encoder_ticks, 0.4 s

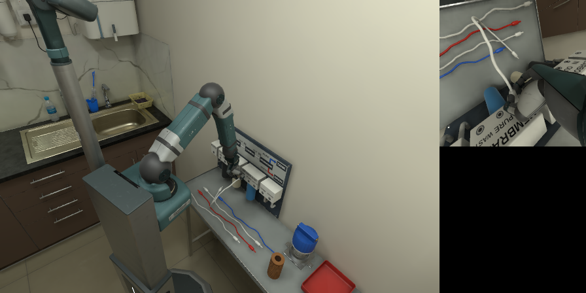R joints 7 50 115 -5 -100, 537 -90 978, 30 -63 -71, 17 77 -61, 2, tips 19 35 105, 18 59 108, 6 45 62. Torso joints 859. Base. Camera -344 -571 1933, 65 47 -59, 60 -80 3
2122,2613,3357,1992,912,2,19,35,105,18,59,108,6,45,62,859,0,0,2048

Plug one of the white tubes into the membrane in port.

2119,2609,3370,1983,913,9,19,30,106,18,63,108,6,45,62,859,0,0,2048
